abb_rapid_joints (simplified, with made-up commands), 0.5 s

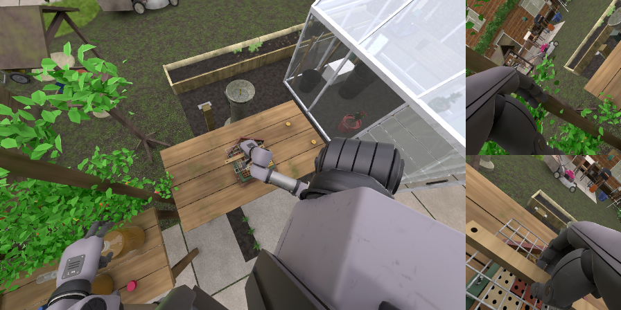R joints -32 8 113 -21 -54 49, 289 -362 142, 0 -1 -100, 82 -57 1, 16, tips 15 32 124, 22 63 125, 5 63 125, -12 43 56, -28 40 51. L joints 11 5 135 32 -96 -33, 480 200 422, 34 -2 -94, -63 74 -24, 72, tips 15 -4 124, 24 -90 126, 5 -90 125, -11 -40 66, -27 -38 59. Torso joints 667. Base. Head -60 69. Camera 188 -49 954, 18 -31 -93, -87 -50 0
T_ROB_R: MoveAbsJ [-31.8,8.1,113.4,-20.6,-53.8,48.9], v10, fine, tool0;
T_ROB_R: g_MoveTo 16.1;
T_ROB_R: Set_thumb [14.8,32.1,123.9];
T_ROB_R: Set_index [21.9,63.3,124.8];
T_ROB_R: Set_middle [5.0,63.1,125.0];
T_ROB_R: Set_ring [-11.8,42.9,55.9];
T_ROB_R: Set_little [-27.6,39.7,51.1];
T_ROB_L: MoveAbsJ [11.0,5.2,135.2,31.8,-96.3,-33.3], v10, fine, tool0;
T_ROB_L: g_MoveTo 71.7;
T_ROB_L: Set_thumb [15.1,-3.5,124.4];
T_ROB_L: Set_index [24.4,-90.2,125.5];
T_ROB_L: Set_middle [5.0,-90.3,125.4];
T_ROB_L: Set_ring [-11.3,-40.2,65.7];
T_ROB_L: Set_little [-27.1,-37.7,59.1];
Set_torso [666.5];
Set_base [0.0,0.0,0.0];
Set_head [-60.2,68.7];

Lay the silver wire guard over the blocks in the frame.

T_ROB_R: MoveAbsJ [-41.0,13.7,116.0,-21.1,-49.3,56.4], v150, fine, tool0;
T_ROB_R: g_MoveTo 1.7;
T_ROB_R: Set_thumb [18.4,58.3,113.4];
T_ROB_R: Set_index [20.9,50.1,120.2];
T_ROB_R: Set_middle [5.0,50.0,119.4];
T_ROB_R: Set_ring [-11.6,43.0,55.9];
T_ROB_R: Set_little [-27.6,40.7,51.1];
T_ROB_L: MoveAbsJ [10.9,5.1,135.3,31.6,-96.4,-33.5], v10, fine, tool0;
T_ROB_L: g_MoveTo 71.6;
T_ROB_L: Set_thumb [15.0,-3.8,124.4];
T_ROB_L: Set_index [24.0,-90.0,125.5];
T_ROB_L: Set_middle [5.0,-90.1,125.4];
T_ROB_L: Set_ring [-11.4,-40.2,65.8];
T_ROB_L: Set_little [-27.4,-38.1,59.0];
